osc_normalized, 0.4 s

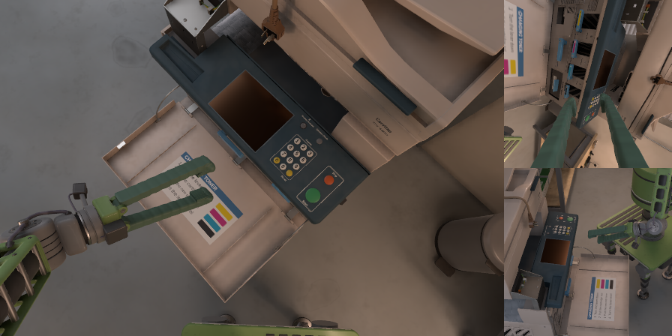R 184 -640 985, -75 -46 -47, -10 -62 78, 64. Camera 76 -503 1685, 1 -24 -97, -100 -4 0

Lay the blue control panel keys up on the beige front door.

[-0.059, -0.243, -0.201, -0.425, 0.133, 0.025, 0.08]
